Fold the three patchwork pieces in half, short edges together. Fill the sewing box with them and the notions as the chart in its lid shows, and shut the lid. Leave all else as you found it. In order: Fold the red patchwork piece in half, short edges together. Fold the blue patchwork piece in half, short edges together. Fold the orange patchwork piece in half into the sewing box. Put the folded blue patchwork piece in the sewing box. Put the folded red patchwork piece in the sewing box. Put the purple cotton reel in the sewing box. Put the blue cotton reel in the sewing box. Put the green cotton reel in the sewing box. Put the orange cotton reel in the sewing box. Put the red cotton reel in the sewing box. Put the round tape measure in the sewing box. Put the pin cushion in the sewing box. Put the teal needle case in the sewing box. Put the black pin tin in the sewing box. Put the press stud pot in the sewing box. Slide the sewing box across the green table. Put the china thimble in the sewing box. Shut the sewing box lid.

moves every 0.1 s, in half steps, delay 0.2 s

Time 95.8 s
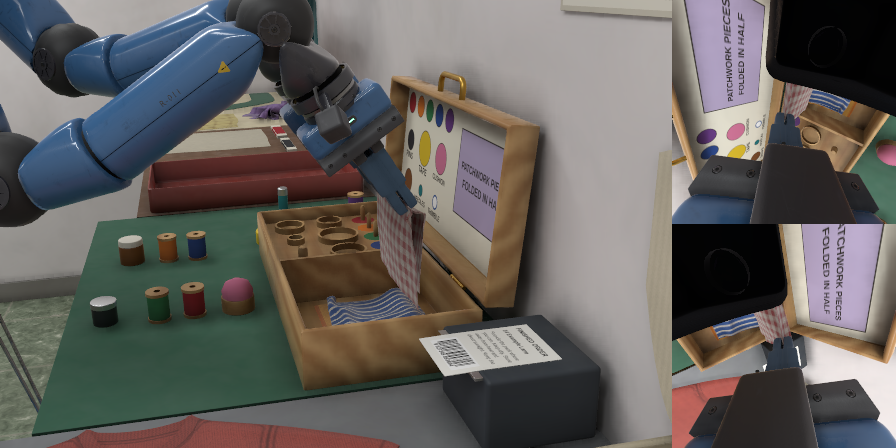C518 R521560445554583510582445516002e417544440 L515559476555583510419556484002e414519509

R524524508 L524526510
hold
L501500504
hold
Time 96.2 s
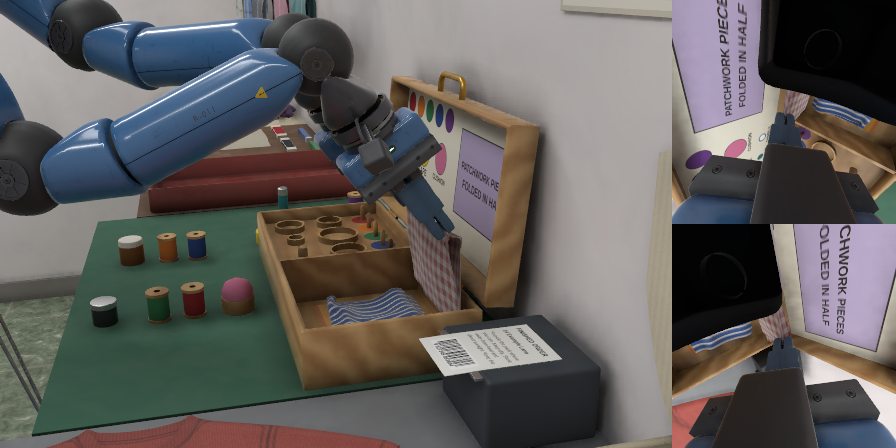C518 R529566447556582510581443515002e419543440 L522566478556582511419557485002e418513509

hold
hold
hold
L500500502
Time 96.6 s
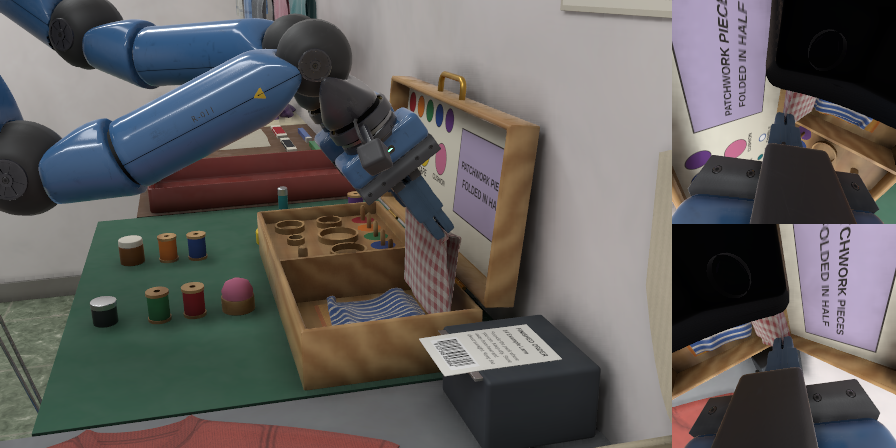C518 R528566447556582510581443515002e419543440 L522566478556582511419557485002e418513509

L500500502
hold
hold
hold
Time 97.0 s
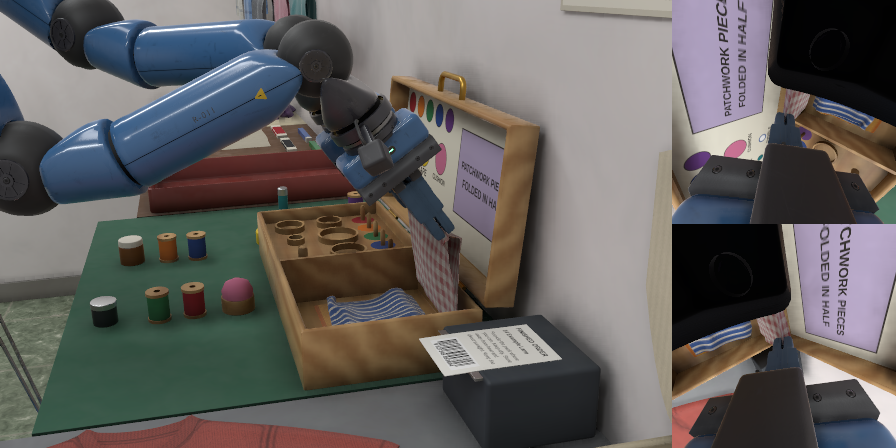C518 R528566447556582510581443515002e419543440 L522566478556582511419557485002e419513509

hold
hold
hold
hold
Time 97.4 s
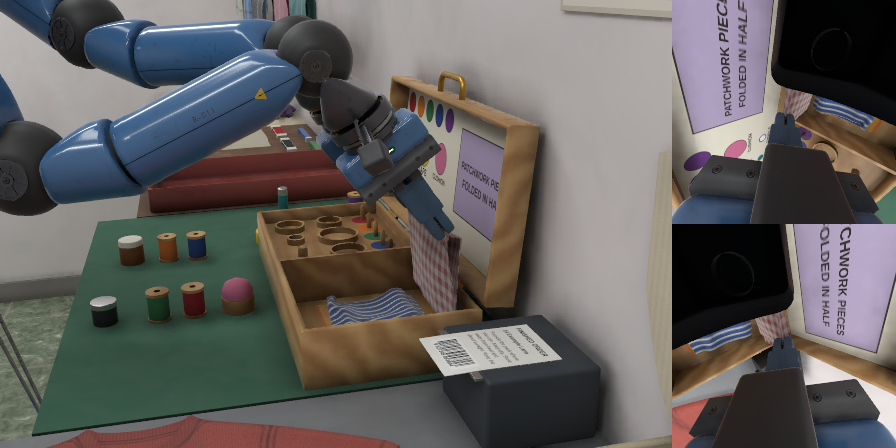C518 R528566447556582510581443515002e419543440 L522566478556582511419557485002e419513509

hold
hold
R498512498 L496512501
R493524497500500502500 L494524499500500502500
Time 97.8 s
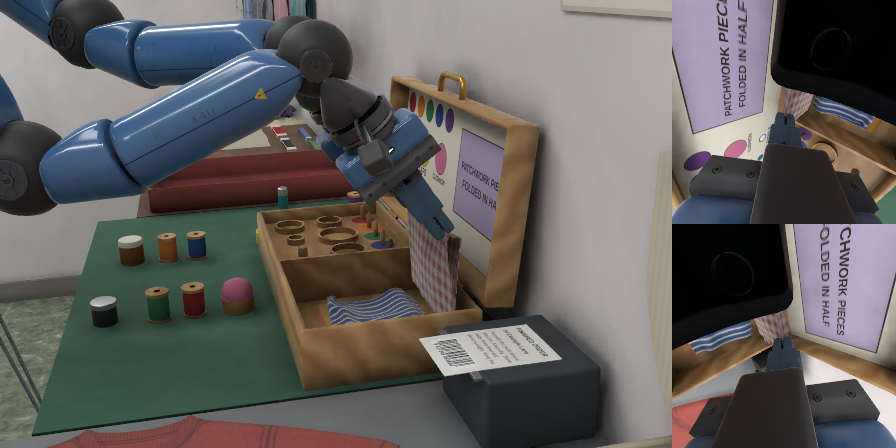C518 R528566447556582510581443515002e419543440 L522566478556582511419557485002e419513509

R489530498501500504500 L489528498499500504500
R487528496499500504500 L486526498499500504500
R483528497499500504500 L482530499499500506500
R479528495499500506500 L479530497499500506500
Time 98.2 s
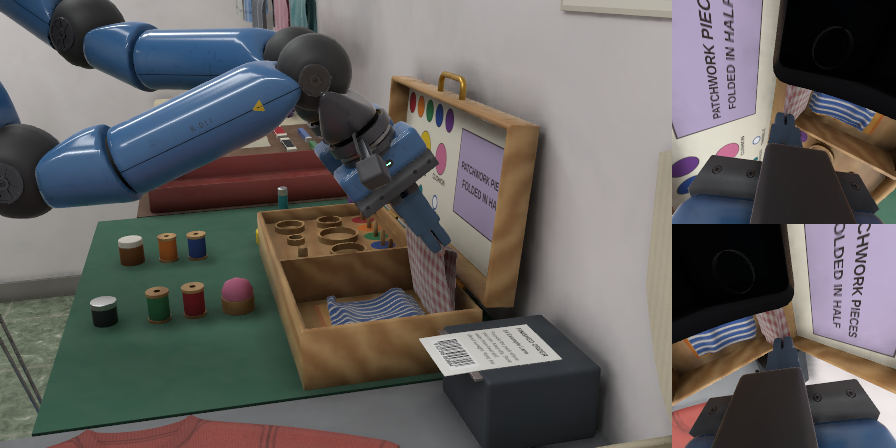C518 R527571447554583510582445515002e417544440 L521571478554583510418555484002e418514509

R475530494497500509500 L475530496499500508500
R473530494498500511500 L471532495500500510500
R471530495498500511500 L471532495498500511500
R468534493496500511500 L469532495498500512500
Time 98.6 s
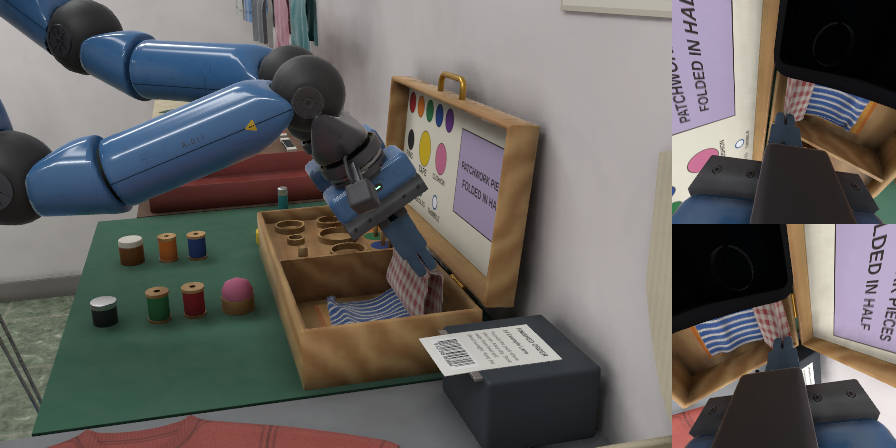C518 R522578446550586509585449516002e414546440 L516578477550586509415551484002e417515509

R468536493496500513500 L467534495498500512500
R468534493498500512500 L467536495498500512500
R464534494498500512500 L465534496498500514500
R464532494496500513500 L464530494498500514500
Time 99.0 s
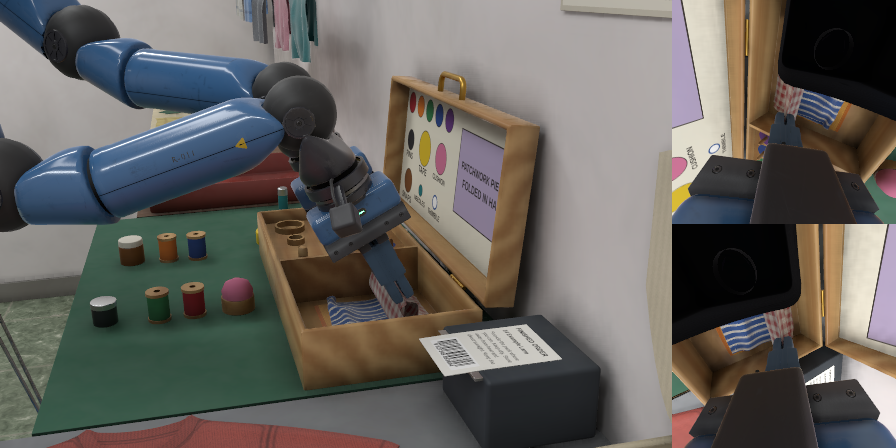C518 R515585444542591507589458517002e412547440 L509585476542590508411543483002e415517509

R464528492496500513500 L464528494498500512500
R464524494498500511500 L465526496498500511500
R464520494499500508500 L464522494497500509500
R466518493499500508500 L466516493499500506500
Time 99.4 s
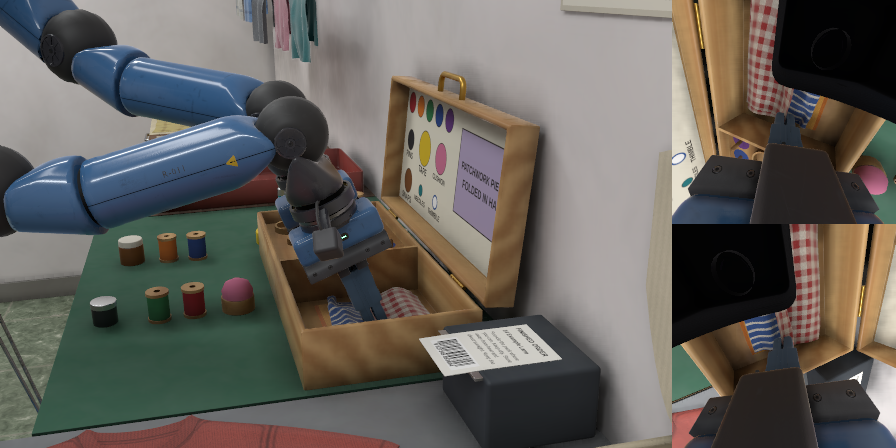C518 R507592443533594506592466518002e408549440 L501592474533594506407533483002e414519509

R479510495 L479508495501500504500
L492504499
hold
hold
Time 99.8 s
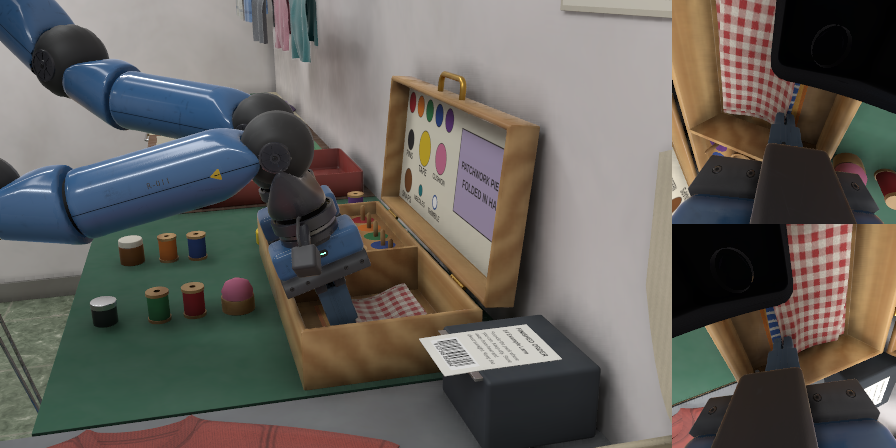C518 R502595442529595505594470518002e405550440 L496595473529596506406530482002e411523509

L500498502
R500498500500500500513 L500498502500500500513
hold
R500498498500500500522 L498498500500500500522
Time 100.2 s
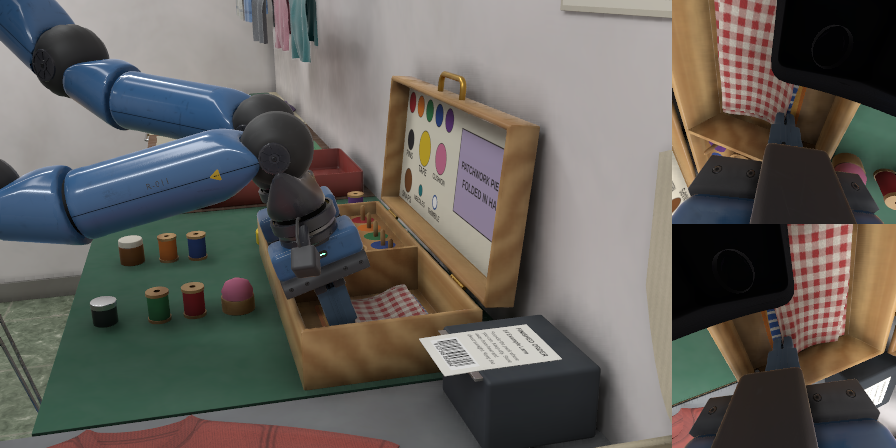C518 R502595442529596506594470518002e405550440 L496595473529596505406529482002e411523510

R500498498500500502500
R500496500500500502522 L500496500500500502518
R498494500498500502500 L500494500
R498492500 L498490498498500502500
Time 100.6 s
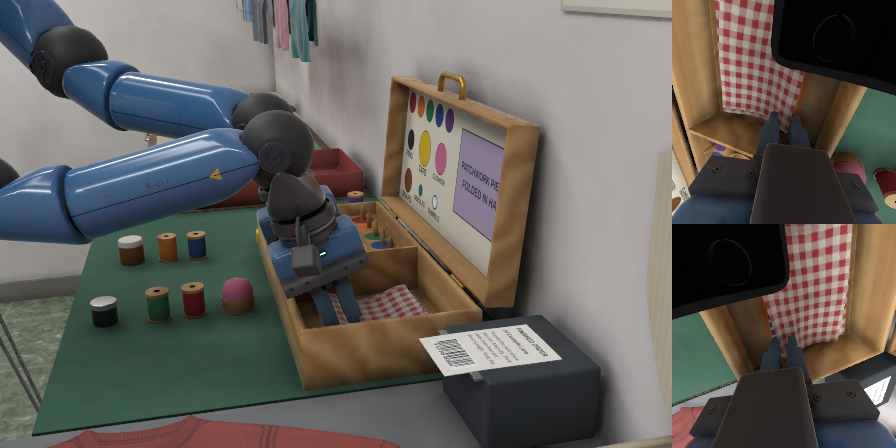C518 R502595442528596506594471518027e406550439 L496595473529596505406529482028e411522510

R494468501499500504500 L494468499499500504500
R490438500499500508512 L490438500499500508512
R488416498499500508500 L485416496497500509500
R485410496497500509500 L483412497497500509500
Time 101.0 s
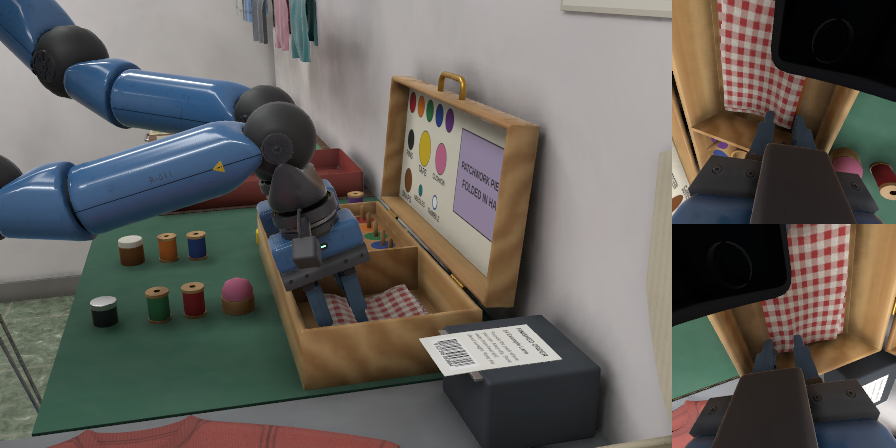C518 R501590442526597505595474518034e408549440 L495590473526596505405526482035e411523510

R487438496 L488440498
R494476499501500504500 L496476499501500504500
hold
R502500500
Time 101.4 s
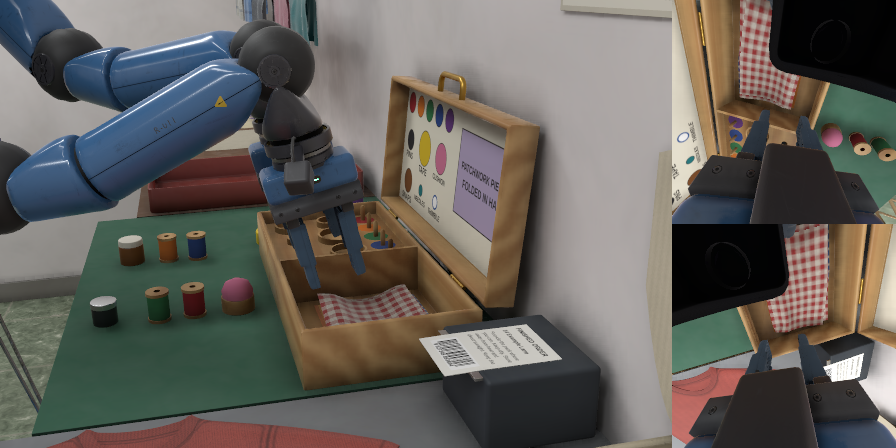C518 R498575441521598504596478518040e412547439 L492575472521598503404522482040e411524510

hold
hold
L498498500
L498498500
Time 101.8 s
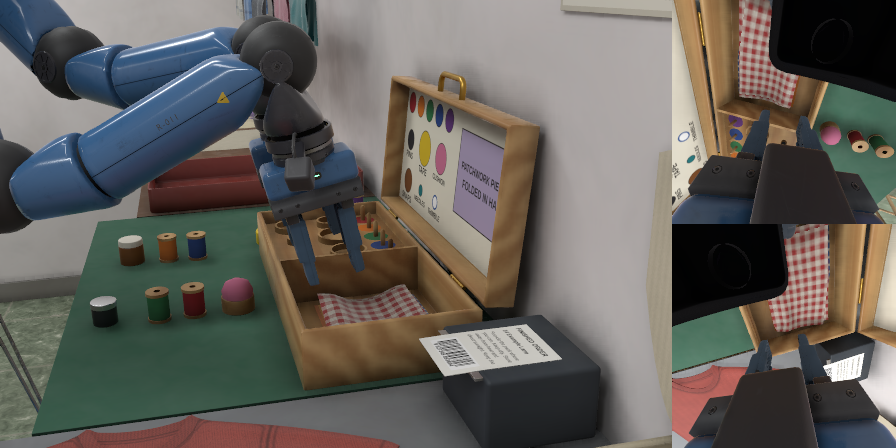C518 R498575441520598504596479518040e412547439 L492575472520598504404521482040e411523510

hold
hold
R483500495503512495503 L492498540490490504500
R466498489507526491504 L487496581479482506503
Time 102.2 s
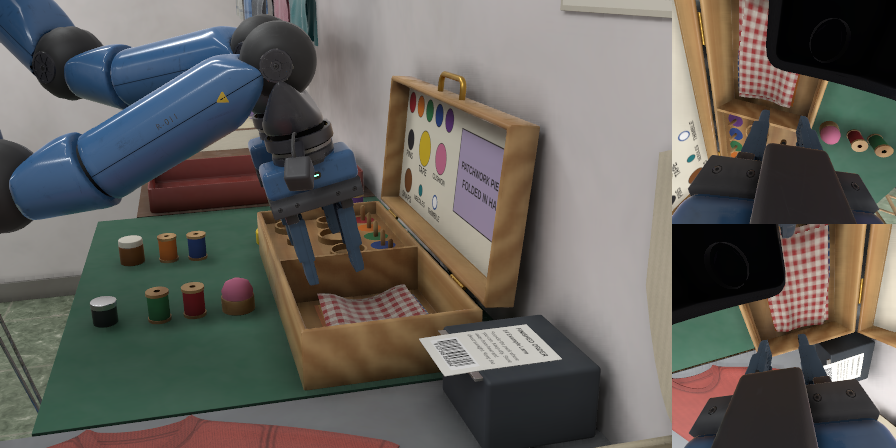C518 R498575441520598504596479518040e412547439 L492575472520598504404521482040e411523510

R460498488509530490500 L486496600475480506500
R462498490509530492506 L488496599477480506500
R462502490509530492500 L492498599479480506500
R463504486511530494500 L496498596481480505500
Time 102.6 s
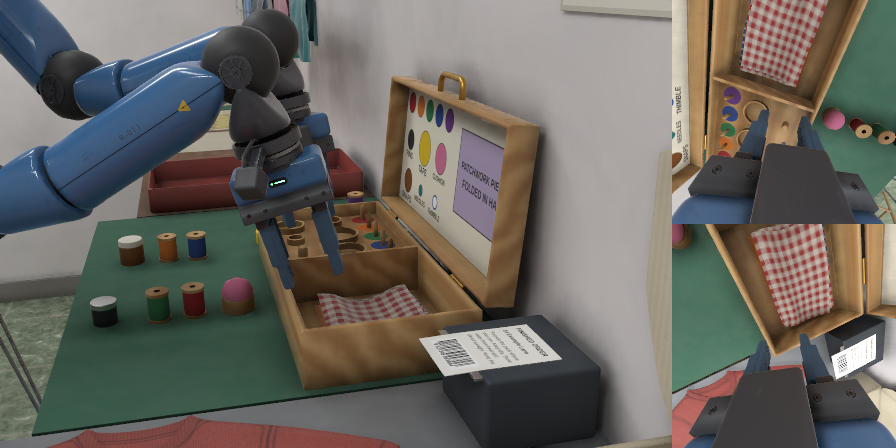C518 R491575439528596505596472497046e402552439 L490574492517598490407512465043e407534525

R463504486512528496500 L500498595483480505500
R463504486510528496503 L500498597484480503500
R462504488510530498500 L502500599486478502500
R462502488512530500500 L502500599488478502500
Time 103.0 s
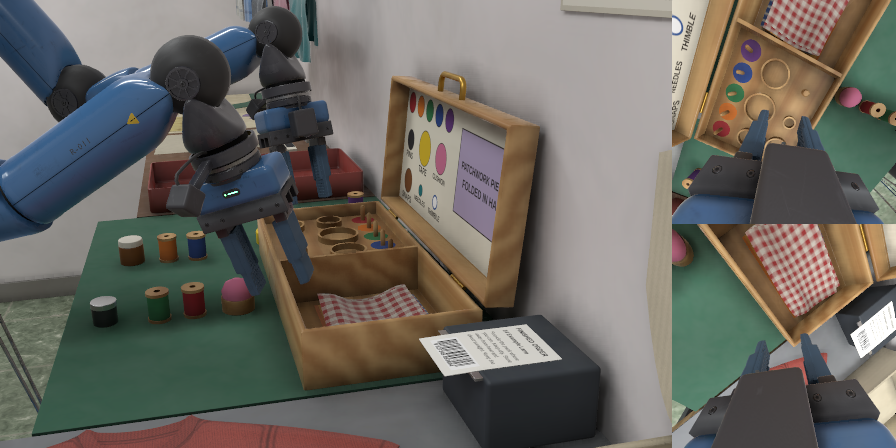C518 R482576436533594506591470473049e391555438 L489574513517596479413504450043e403539537

R464504488512530502500 L504500599492480499500
R464508488513528504504 L507500600494478499500
R465508486515528504500 L511502600494478499500
R465510487515530506500 L512506599495478497500
